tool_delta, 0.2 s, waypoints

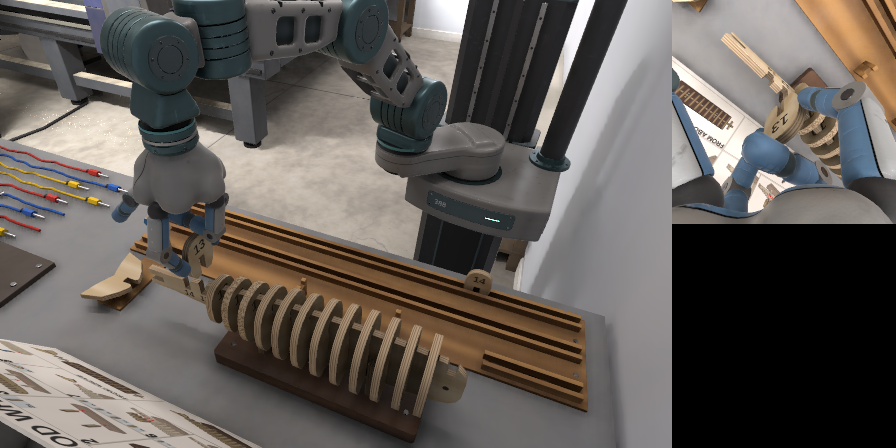R -177 401 438, 0 100 0, 92 0 -38, 84, tips 0 -126 136, 32 0 160, 0 -23 98, -32 0 160. Base. Camera 578, 2 63 78, 100 -3 0

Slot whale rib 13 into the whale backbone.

R500498516500500500499t500500500i483500494m500500501r517500494 B500500500
